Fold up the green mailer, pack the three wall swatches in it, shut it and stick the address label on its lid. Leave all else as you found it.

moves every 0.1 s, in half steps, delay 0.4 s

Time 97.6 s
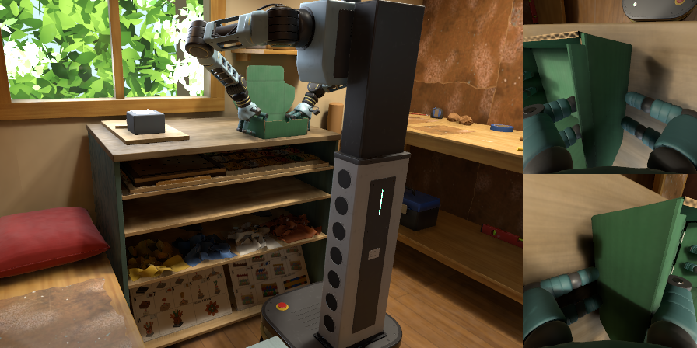C517 R543578682454583468433444452012t519481609i519509606m481510606r481483605e631502669 L502575653541587529430550449031t519524612i519477613m481477612r481522612e456489576

Li500513492m500513492r500490495
L497500500
L499502499i500511492m500512492r500490495
L499510499t500495497i500511492r500490494
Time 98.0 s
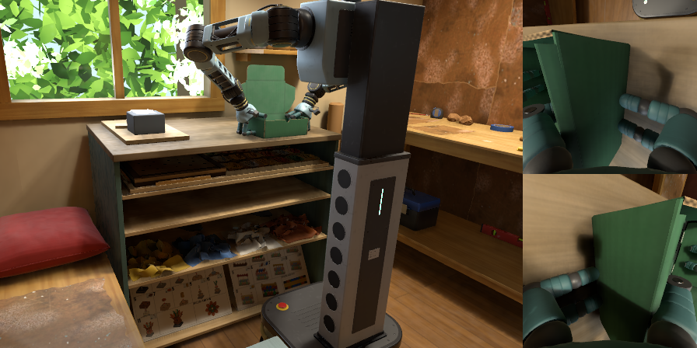C517 R543578682454583468433444452012t519481609i519509606m481510606r481483605e631502669 L502576653546583533433556452021t519517607i519480610m481480609r481517607e455491573

L499518499i500511491m500511491r500489493
L499522499t500494497i500511491m500511491
L499522499i500510492m500510492
L500526500501500496500t500496497i500508493m500509493r500491494
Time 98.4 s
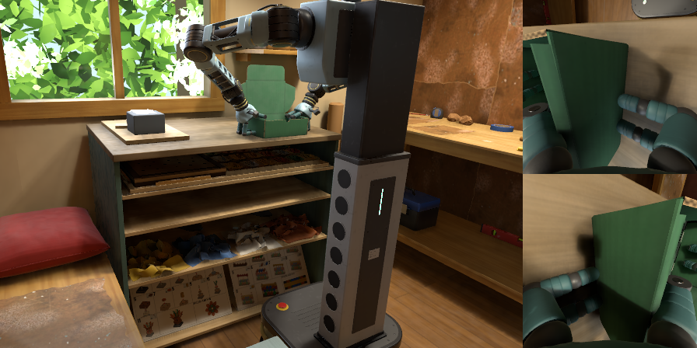C517 R543578682454583468433444452012t519481609i519509606m481510606r481483605e631502668 L502576652545583533433556452016t519516607i519484609m481483609r481516607e455491573

L500530500r500492495
L500532500t500498498i500507495m500507495r500494496
L500534500t500499499i500505497m500505497r500496498
L500536500t500501500i500501499m500501499r500499500
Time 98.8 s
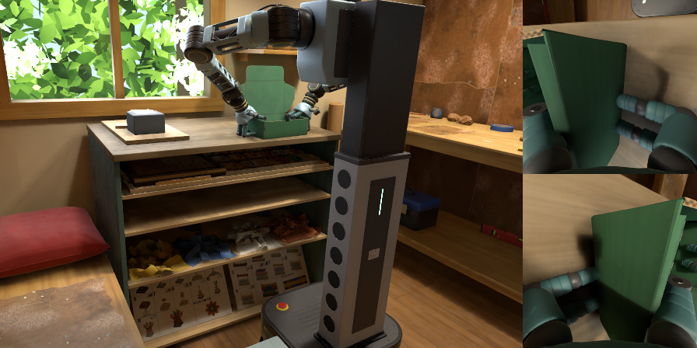C517 R543578682454583468433444452012t519481609i519509606m481510606r481483605e630502669 L502578652545583533432555451013t519515606i519485608m481485608r481514606e456492573

Lt500503501i500498501m500498501r500502502
L500528500t500502501
L501522499
L500514497
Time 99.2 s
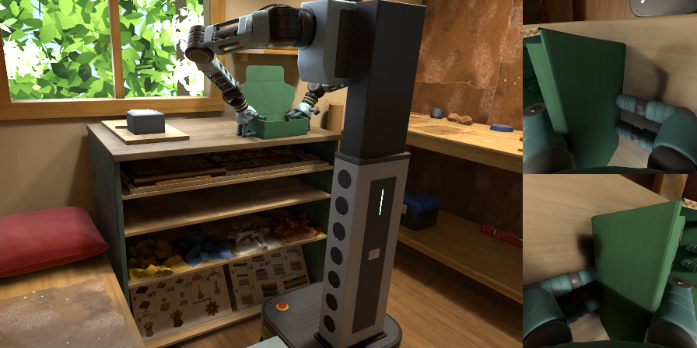C517 R543578682454583468433444452012t519481609i519509606m481510606r481483606e630502669 L502578652544584532432555451012t519514606i519486606m481487606r481514605e456492574

L500510497m500502500
hold
hold
hold
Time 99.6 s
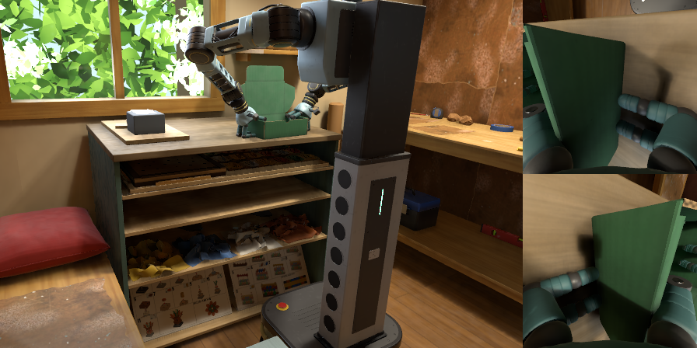C517 R543578682454583468433444452012t519481609i519510606m481510606r481483606e630502669 L502579653544583533432555451018t519517607i519483607m481483607r481515606e456493574

R503512500i500496497m500496497 L501508499m500501500
R504510501i500499499m500499499r500501500 Li500501500
R504508501t500499500i500501500m500501500r500499500 L501504499t500501500i500499500m500499500r500501500
R504504501t500496500i500503500m500503500r500497500 L500500497t500503500i500496500m500496500r500503500
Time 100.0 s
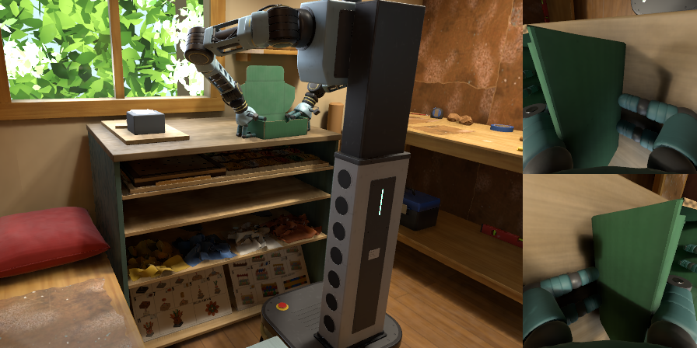C517 R543578682454583468432444452012t519481609i519510606m481510606r481483606e630502669 L502579652545583533433556452018t519517607i519483607m481483607r481516607e456493573

R504500501t500495500i500505500m500505500r500495501 L500496497t500504500i500496500m500496500r500504500
R504494501t500499500i500500499m500500499r500499500 L500492497t500501500i500499500m500499500r500501500
R504482501t500495501i500507500m500508500r500497501 L501480499t500503500i500498500m500497500r500503500
R506464500t500495502i500511502m500511502r500497502 L501466499t500503501i500497501m500497501r500504501
R504436499t500497501m500511503 L503440497t500504501m500496501e490466493
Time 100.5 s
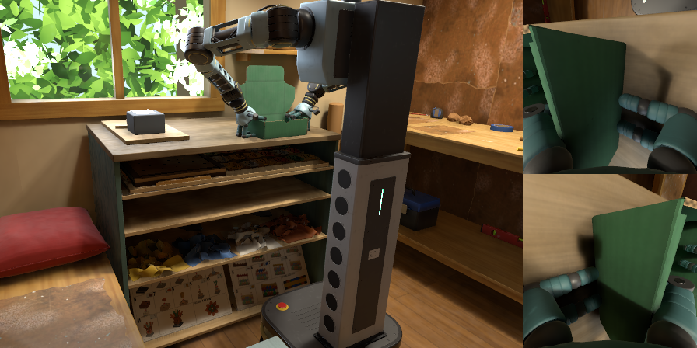C517 R543578682454583468433444452015t519480609i519512607m481512606r481482606e631502669 L502579652545583533433556452020t519518607i519482607m481482607r481517607e456493573

R507412496501500499500i500507502m500506502r500497502 L500418494500500500500t500505503i500495503m500495503r500506503e486450486
R526402492506500489500t500501499 L487406479496502507500t500513511i500485512m500485512r500516512
R550400485514502477500i500501501m500501501 L472406460490504515500
R579406478524506462500t500501500r500499501 L454416433483506528500t500509507r500512509
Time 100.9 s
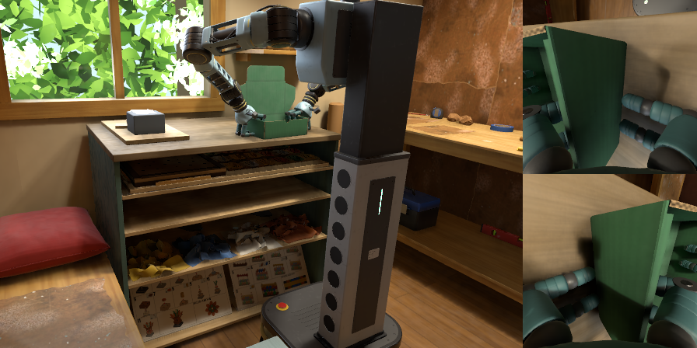C517 R543576682454582467433443453026t519475609i519518607m481518607r481479607e632502669 L502576653546582533434557452027t519521608i519479607m481478608r481520607e455492571

R602412473530508451500 L440426413476506538500t500505503i500495504m500495503
R616418470534510444500 L430434400471508542500e489432449
R618422471536510442500 L425438395469508545500e492440446
R602434475533508448500 L422440392467508546500e496444448
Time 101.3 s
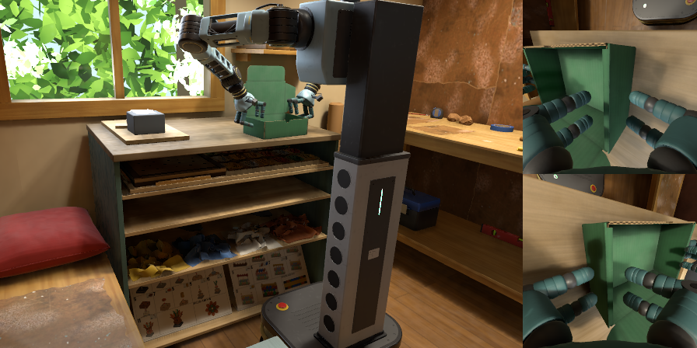C517 R546562682457585469430447451033t519475609i519524609m481524609r481476609e638494669 L500563650544584532432554451050t519533617i519467616m481467617r481532616e452483568

R582448481526506458500 L425442395469508545500
R552468488517504472500e507476499 L433450409473506541500
L447460429479506532500
R511494497 L466476454484504521500
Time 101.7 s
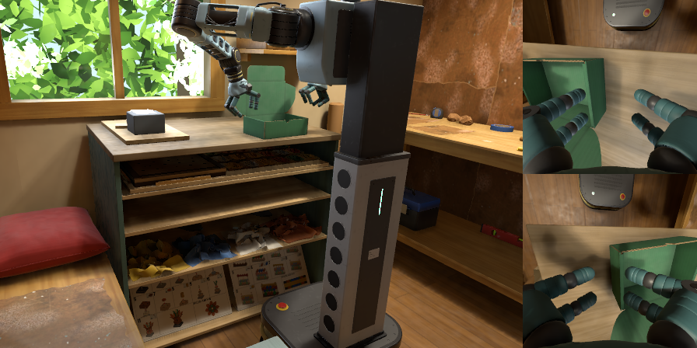C517 R563549678481597487418477448033t519476610i519525609m481525609r481475609e648484667 L490552636526595519421532448059t519538620i519462620m481462620r481538620e450472558

hold
L494496489
L499498496497500503500
hold
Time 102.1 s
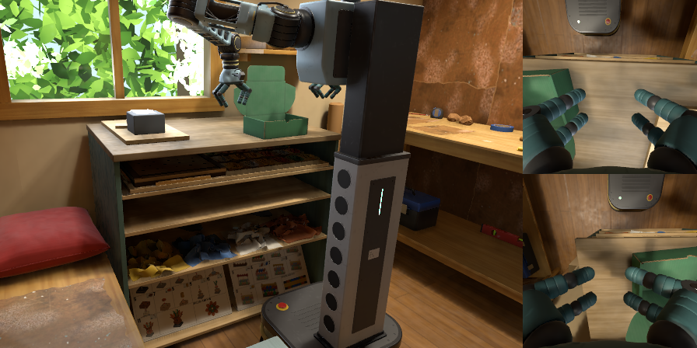C517 R574542676498600500414499449033t519476610i519525609m481525609r481475609e651479666 L478544621505600504415507448059t519538620i519462620m481462620r481538620e449467550

hold
hold
hold
R504500496 L501500496
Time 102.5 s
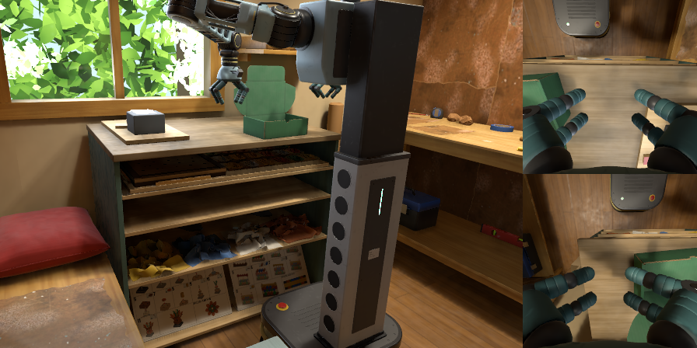C517 R575542676500600500414500449033t519476610i519525609m481525609r481475609e650479666 L476542618501600500414501449059t519538620i519462620m481462620r481538620e449466549

R504500493 L501500493
hold
hold
hold
hold
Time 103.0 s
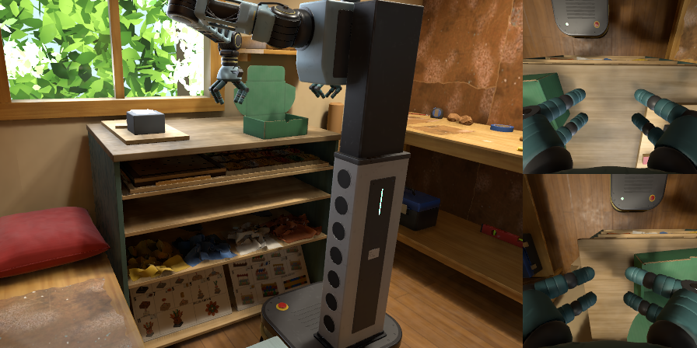C517 R575542676500600500414500449033t519476610i519525609m481525609r481475609e650479666 L476542618500600500414500449059t519538620i519462620m481462620r481538620e450466549

Li500499500m500499501
Lt500505504i500495504m500495504r500505504
Lt500514509i500486509m500486509r500514509
Lt500521510i500478510m500478510r500522510
Lt500521507i500481508m500481508r500519508
Li500484503m500484503r500516503
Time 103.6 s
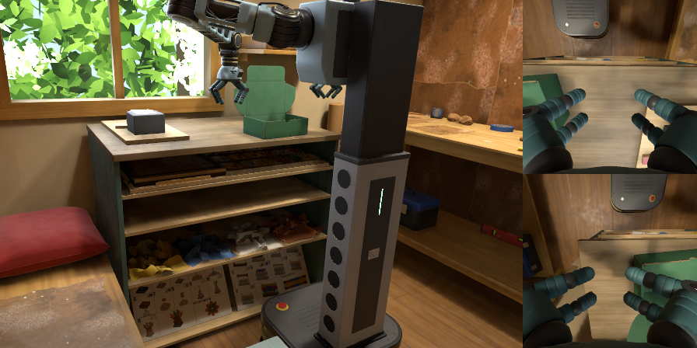C517 R575542675500600500414500449033t519476610i519525609m481525609r481475609e651479666 L476542617500600500414500449059t519538620i519462620m481462620r481538620e449466548

Lt500507501r500509501
Lt500503500
hold
Ri500500501m500500501
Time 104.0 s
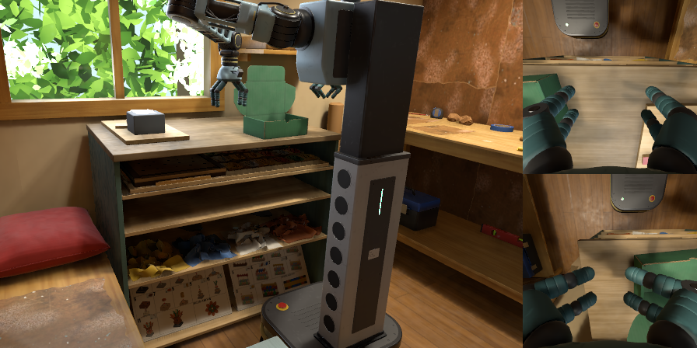C517 R575542675500600500414500449033t519476610i519525609m481525609r481475609e651479666 L476542617500600500414500449100t519559630i519443630m481443630r481557630e449466548

Rt500494508i500506508m500506508r500494508
Rt500481517i500519518m500519518r500481518
Rt500468520i500533521m500533520r500467521
Rt500466513i500534514m500534514r500466514
Ri500522506m500522506r500478506
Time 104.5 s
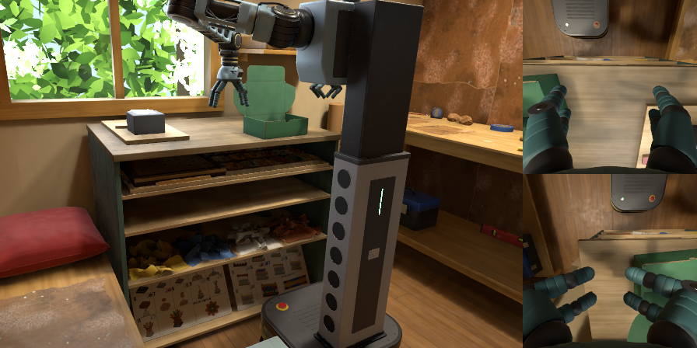C517 R575542675500600500414500449033t519475610i519525610m481525610r481475610e651479666 L476542617500600500414500449112t519566631i519434631m481434631r481566631e449466548

R501498499i500513501m500513501r500487501
Rt500497500r500494500
hold
B500501499
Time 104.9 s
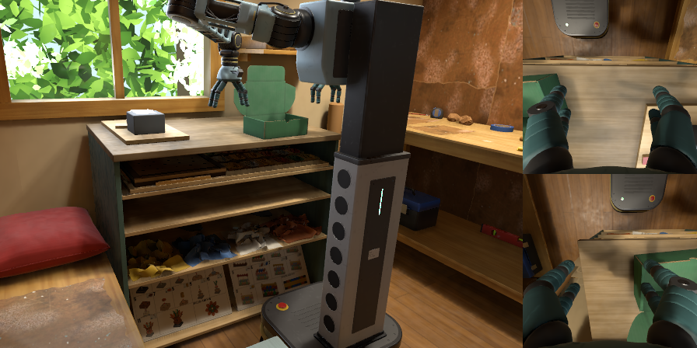C517 R575542675500600500414500449101t519440631i519557631m481558631r481443631e651479666 L476542617500600500414500449112t519566631i519434631m481434631r481566631e449466548

B499504494
B496510484
B494518472
B492526461
